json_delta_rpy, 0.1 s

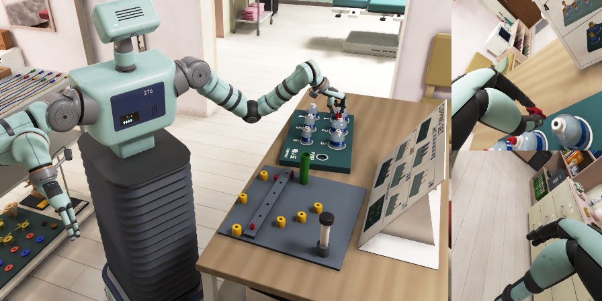R 428 -365 232, 0 0 -100, 100 0 0, 81, tips 13 -10 103, 18 89 104, 3 90 105. L 376 655 169, 7 10 -99, -55 -82 -12, 3, tips 13 -28 104, 13 -49 105, 6 -37 53. Base. Camera 1306 -507 925, -69 48 -53, 59 81 -3

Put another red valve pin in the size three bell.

{"left": {"position": {"x": -1.3, "y": 5.0, "z": -9.2}, "grip": 0.00}}
